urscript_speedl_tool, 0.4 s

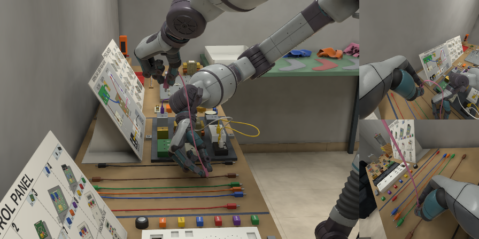R 66 545 1094, 60 61 -51, -77 28 -57, 0, tips 21 43 153, 24 70 155, 9 54 82. L -38 256 1024, 19 87 46, 92 1 -39, 0, tips 22 -45 153, 24 -72 155, 9 -55 82. Base. Camera 582, 0 34 94, 100 0 0

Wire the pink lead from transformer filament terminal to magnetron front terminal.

speedl(in_tool([0.085, -0.074, -0.114, -0.38, -0.11, 0.12]), a=5) # right
rq_move(254) # right
set_thumb([0.000, 0.000, 0.000]) # right
set_index([0.000, 0.000, 0.000]) # right
set_middle([0.000, 0.003, -0.005]) # right
speedl(in_tool([0.000, 0.000, 0.000, 0.00, 0.00, 0.00]), a=5) # left
rq_move(255) # left
set_thumb([0.000, 0.000, 0.000]) # left
set_index([0.000, 0.000, 0.000]) # left
set_middle([0.000, 0.000, 0.000]) # left
set_base([0.000, 0.000, 0.000])
